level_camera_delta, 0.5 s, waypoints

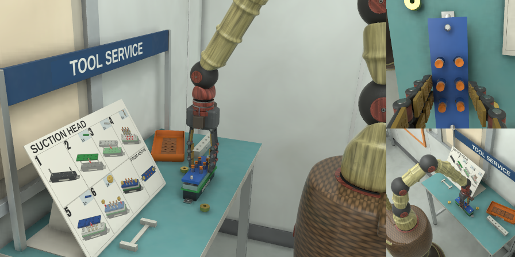R 40 526 1158, 1 100 -1, -94 1 34, 53. Base. Camera 605, 1 34 94, 100 -3 0

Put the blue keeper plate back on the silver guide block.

R500505500500500500491 B500500500
